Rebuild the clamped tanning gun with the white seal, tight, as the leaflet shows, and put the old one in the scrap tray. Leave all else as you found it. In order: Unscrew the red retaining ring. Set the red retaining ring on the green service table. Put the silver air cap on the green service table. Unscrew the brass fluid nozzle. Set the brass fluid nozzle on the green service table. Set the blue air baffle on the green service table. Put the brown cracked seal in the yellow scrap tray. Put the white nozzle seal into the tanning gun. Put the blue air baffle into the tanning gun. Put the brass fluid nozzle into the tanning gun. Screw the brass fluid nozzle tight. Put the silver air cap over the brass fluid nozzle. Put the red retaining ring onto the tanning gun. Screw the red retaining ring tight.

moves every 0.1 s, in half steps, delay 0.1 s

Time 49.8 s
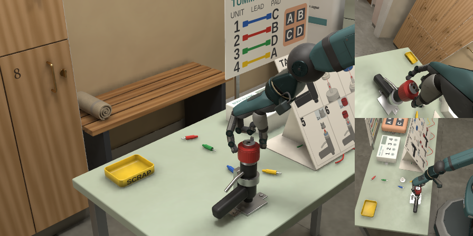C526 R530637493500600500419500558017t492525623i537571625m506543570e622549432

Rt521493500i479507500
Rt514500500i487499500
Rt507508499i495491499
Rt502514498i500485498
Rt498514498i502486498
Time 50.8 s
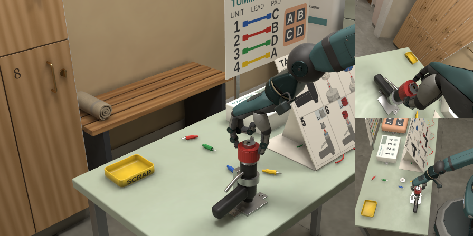C526 R530637492500600500418500558025t512519624i517576625m506543570e622549432

Rt493518498i506484497
Rt495519499i504483497
Rt498519499i502483497
Rt495505500i505496500
Rt495501499i504500500
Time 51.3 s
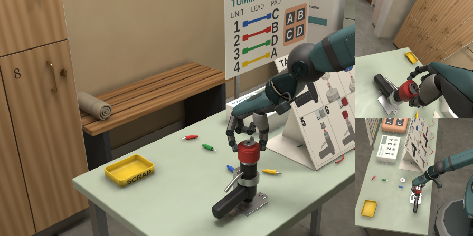C526 R530637492500600500418500558016t497525625i534569625m506543570e622549432

Rt496499499i503503500
Rt499497500i500504500
Rt508492500i492508500
Rt518490501i483509500
Rt522491500i478508500
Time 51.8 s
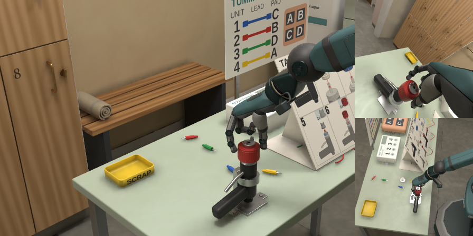C526 R530637493500600500419500558020t494523624i536573625m506543570e622549432

Rt517496500i484502500
Rt509505499i492494500
Rt503513498i499487499
Rt501515498i501485498
Rt497513498i502487498
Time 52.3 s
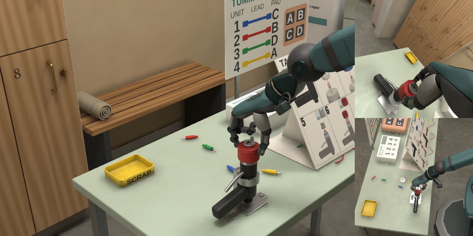C526 R530637493500600500418500558026t517518624i514576625m506543570e622549432

Rt496513498i503488498
Rt494513498i505487498
Rt493514498i507487498
Rt492516498i507486497
Rt493517498i507485497
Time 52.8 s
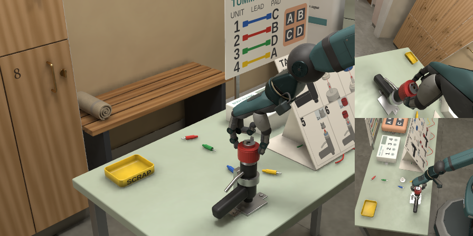C526 R530637492500600500419500558025t511520624i519575625m506543570e622549432

Rt494519499i505484497
Rt496519499i503484497
Rt499518499i500484497
Rt495503499i505498500
Rt495499499i504502500
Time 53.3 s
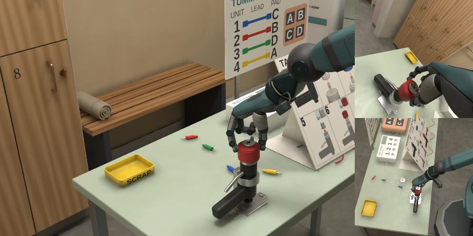C526 R531637492500600500418500558014t496527625i534569625m506543570e622549432

Rt497497499i503504500
Rt504493500i496507500
Rt514490501i487510500
Rt521490501i479509500
Rt520494500i481504500
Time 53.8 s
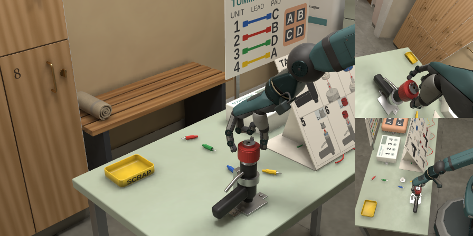C526 R530637493500600500419500558020t495523624i535573625m506543570e622549432

Rt512501499i488497500
Rt505509498i496490499
Rt501514498i500485498
Rt498514498i502487498
Rt497513498i503488498
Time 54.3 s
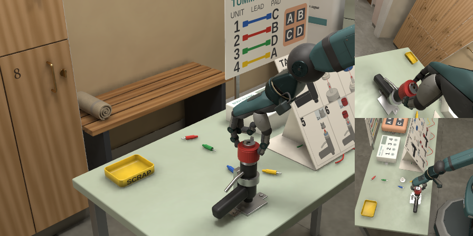C526 R530637493500600500418500558026t516519624i514576625m506543570e622549432

Rt495513498i505487498
Rt494514498i506487498
Rt493515499i507486498
Rt493517499i507485498
Rt494518499i506484498
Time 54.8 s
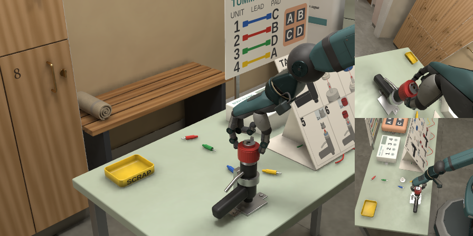C526 R530637492500600500419500558024t508520624i521575625m506543570e622549432

Rt496519499i504484497
Rt499518499i502484497
Rt495504500i505497500
Rt495500499i504500500
Rt496498499i503503500
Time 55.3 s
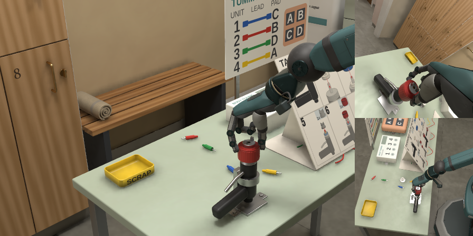C526 R531637492500600500418500558013t495527624i535568625m506543570e622549432

Rt500495500i499505500
Rt510491501i491509500
Rt519489501i482510500
Rt522492500i479507500
Rt516498499i485501499
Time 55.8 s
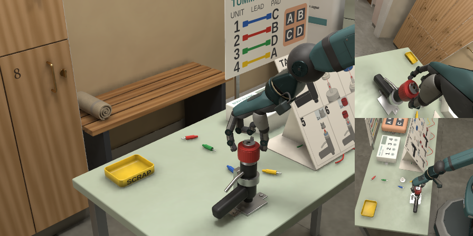C526 R530637493500600500418500558026t501519625i529577625m506543570e622549432

Rt508507499i493493499
Rt502513498i499486498
Rt501515498i501486499
Rt497513498i502487499
Ri504487498
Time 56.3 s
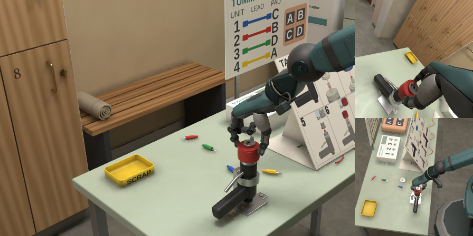C526 R530637493500600500418500558026t516518624i514576625m506543570e622549432

Rt496514498i505487498
Rt495514498i505487498
Rt495515498i505486498
Rt495516498i505486497
Rt496516498i504485497
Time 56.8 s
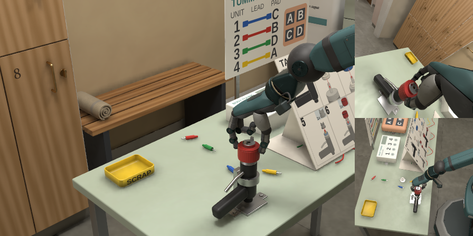C526 R530637492500600500419500558025t508519624i521575626m506543570e622549432

Rt498516498i503486497
hold
Rt503509500i500492499
Rt501500501i501500500
Rt499495501i502504500
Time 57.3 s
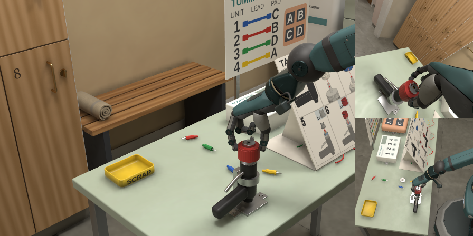C526 R530637492500600500418500558020t501523624i528573625m506543570e622549432

Rt500495500i500505500
Rt505495500i496505500
Rt510496500i490504500
Rt512497500i488503500
Rt499500500i501500500
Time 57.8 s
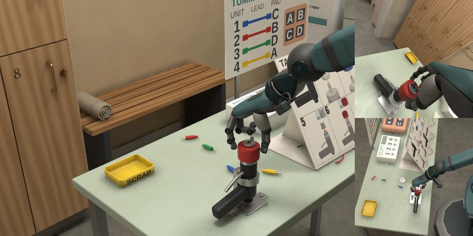C526 R530637493500600500418500558030t507516625i523580625m506543570e622549432

Rt502499500i498500500m500500502
Rt505498499i496499500m500500504
Ri494500500
Rt505506500i496496500
Rt501505500i498495500
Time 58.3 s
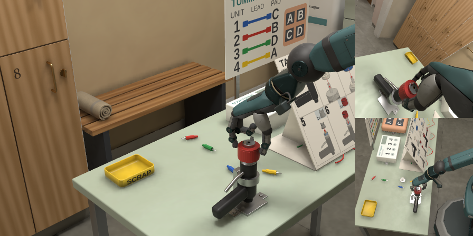C526 R530637493500600500418500558032t515514624i516580625m506543574e622549432

hold
Rt500501500i500499500
Rt500505499i501495499m500500499
Rt500509499i501491499m500500497
R500498500t500510498i501490498
R500496500t501511498i501489498m500500497
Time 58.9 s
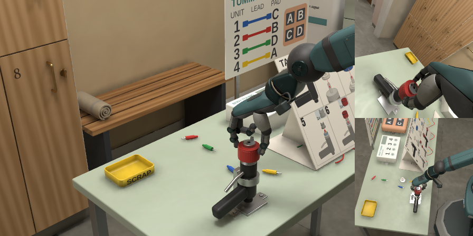C526 R530637493500600500418500558027t515518624i515577625m506543574e622549432

R500494500t501511498m500500497
R500494500i501490499m500500497
Rm500500497
R500498500
Rm500500497
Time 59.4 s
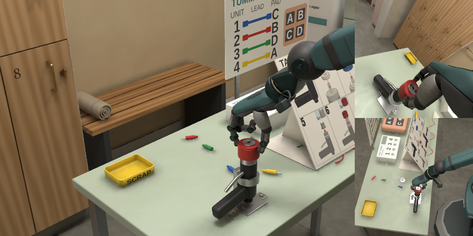C526 R530636492500600500418500558026t515519624i515576625m506543568e622549432

hold
Rm500500497
R500490500
R500472500
R500448500m500501498
